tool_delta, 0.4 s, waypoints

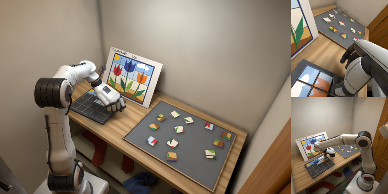R -159 809 888, 5 99 11, 85 2 -52, 29, tips 23 31 156, 23 102 158, 9 62 105, -14 57 94, -30 55 84. Base. Camera 858, 2 62 78, 100 -4 0

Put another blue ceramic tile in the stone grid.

R470650494498500505501t500500500i500500500m500500500r500500500l500500500 B500500500
